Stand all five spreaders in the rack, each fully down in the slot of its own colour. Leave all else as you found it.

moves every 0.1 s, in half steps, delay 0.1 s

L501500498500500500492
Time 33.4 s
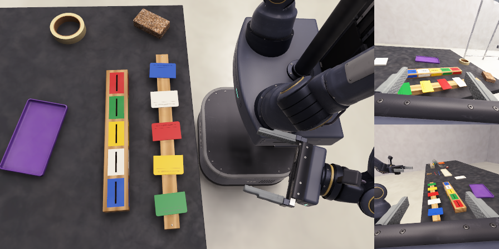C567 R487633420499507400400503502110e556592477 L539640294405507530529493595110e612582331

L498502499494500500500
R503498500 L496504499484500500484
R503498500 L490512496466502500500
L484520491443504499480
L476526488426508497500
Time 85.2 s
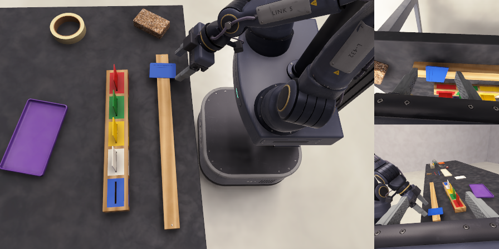C567 R486633420499507400400503502110e556592477 L503679371447585499502500400072e593580355

L491524498
L496516499
L498508499
L498502499
hold
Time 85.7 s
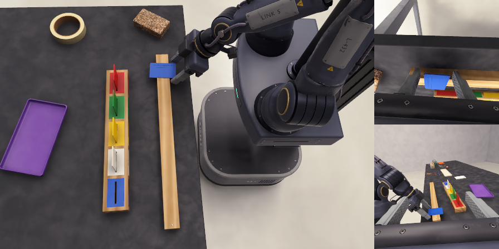C567 R486633420499507400400503502110e556592477 L500684371447585499501500400061e587581359

hold
L501498498502500501482
hold
L504500498500500500500
hold
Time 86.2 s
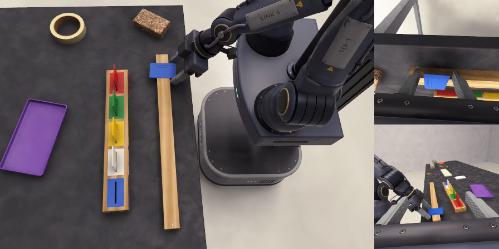C567 R487633420499507400400503502110e556592477 L500684371446584500501500400061e586580359

L501498498
hold
hold
L501500498500500500493
L503500500500500500504
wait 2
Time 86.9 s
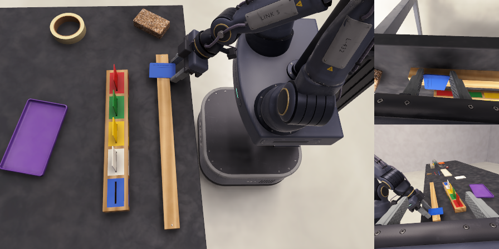C567 R486633420499507400400503502110e556592477 L500684371447585499501500400049e586581359

hold
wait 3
L503488497
L500476494503498500500
L496458483511486499500e516490453
L493444468521470500500e522490437
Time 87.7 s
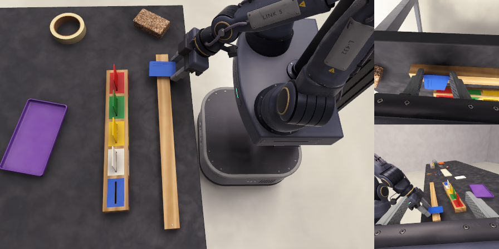C567 R487633420499507400400503502110e556592477 L500681371447585500503502400049e588580357

L489444446535452499500e522490432
L483452427547438498500
L481464421552430498500
L480472419552428498500
L478476418551426496500
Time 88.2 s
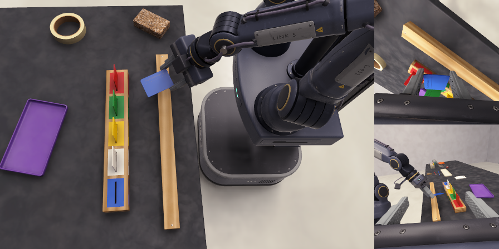C567 R486633420499507400400503502110e556592477 L496669354447585506551537422049e592578339

L478480418548426496500
L478482418549426498500
L478484415551426499500
L477486414550426501500
L475488415548426502500
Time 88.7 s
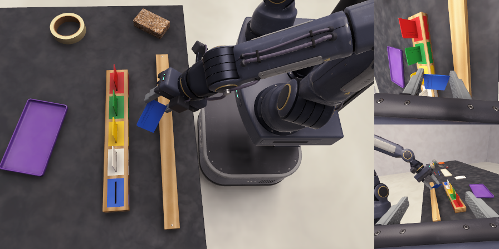C567 R487633420499507400400503502110e556592477 L490664332444583509582556493049e591578333

L474488417551428505500
L472488416552430508500
L471490414552430510500
L469492413552430513500
L467494413552432516500
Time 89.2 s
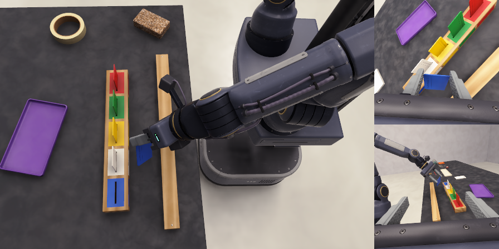C567 R486633420499507400400503502110e556592477 L482662310434575507558544569049e586578326

L465494415553434522500
L462498412552434526500
L461500419546442526500
L460506436537456524500
L460514458526470519500
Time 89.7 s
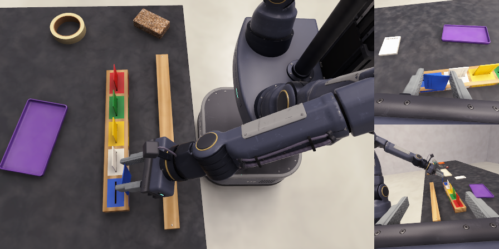C567 R487633420499507400400503502110e556592477 L472661287419559496501509600049e585584304

L470514480512486510500
L484510494
L494504500
hold
hold
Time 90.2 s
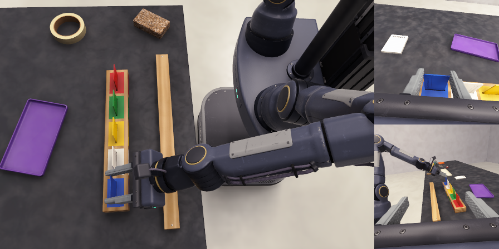C567 R486633420499507400400503502110e556592477 L466665283416554493492500600049e581591292

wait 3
L502500501
L502502501
L502504501
L502506501
L503510500
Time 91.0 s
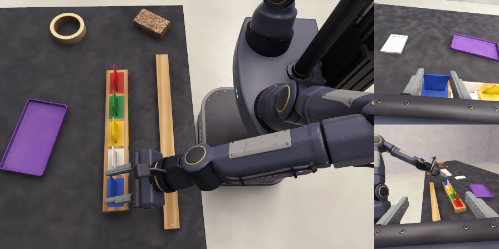C567 R486633420499507400400503502110e556592477 L466665283416554493492500600049e581591291

L503510500
L503510500
L502510501
L502510501
L502510501
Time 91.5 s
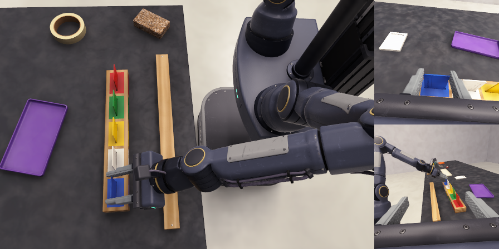C567 R486633420499507400400503502110e556592477 L466668283416554493492500600049e580593288

L503510500
L503510500
L503510500
L502506501
L503498500
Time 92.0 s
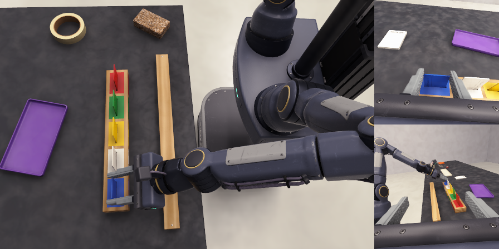C567 R487633420499507400400503502110e556592477 L466671283416553493492501600049e580595286

hold
hold
hold
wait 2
L502498501500500500512
hold
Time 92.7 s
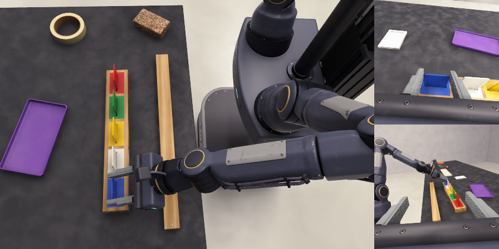C567 R486633420499507400400503502110e556592477 L466671283416554493492500600049e580595286

hold
hold
hold
hold
L503498500
L506494500
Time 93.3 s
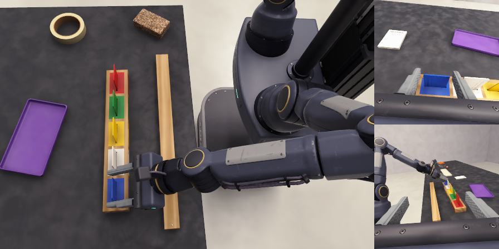C567 R487633420499507400400503502110e556592477 L466671283416554493492500600061e580595286

L513486500
L526472501500498497500
L537462503501498493511
L547454504502500486500
L550454503501500480500
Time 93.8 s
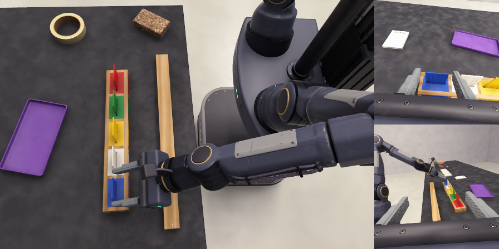C567 R487633420499507400400503502110e556592477 L470666283417556492491500600061e584589294

L547458506502500476500e480448649
L542460507502502473500e469464640
L539466504502502473500
L536472502502500476500
L530478499503500479500
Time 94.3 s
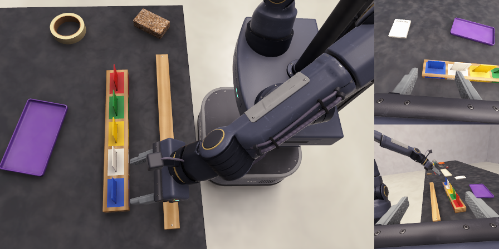C567 R486634420499507400400503502110e556592477 L481655285431572494492500600072e580578328

L521484500502500483500
L513490500499500489500
L510494501500500494500
L506496500500500497500
hold
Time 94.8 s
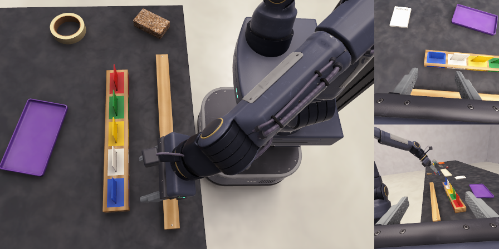C567 R486633420499507400400503502110e556592477 L486652285441581495492501600072e576578337

hold
hold
hold
hold
hold
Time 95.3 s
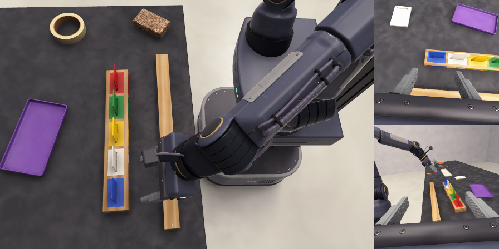C567 R486633420499507400400503502110e556592477 L486652285442581495492501600072e576578337

hold
hold
hold
hold
hold
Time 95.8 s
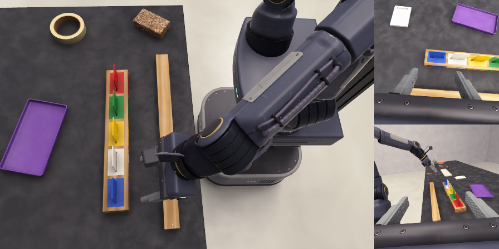C567 R486633420499507400400503502110e556592477 L486652285442581495492501600072e576578337

done
